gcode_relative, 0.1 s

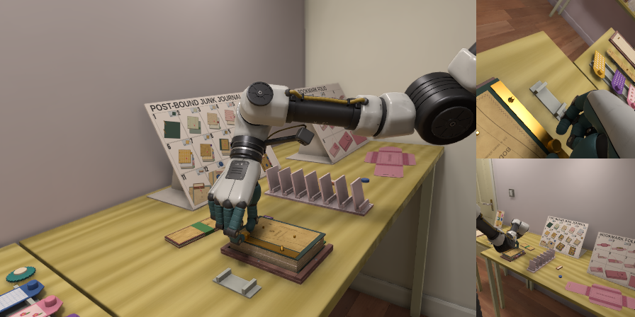R 494 -335 814, 0 -1 -100, 50 87 -1, 13, tips 17 27 106, 17 67 108, 6 44 74, -10 41 66, -21 39 60. Base. Camera 541 181 1092, -8 -97 -25, -99 10 -5

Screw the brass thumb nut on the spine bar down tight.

G91 G1 X0.5 Y0.1 Z-0.2 A0.0 B-0.1 C8.7 S13.4
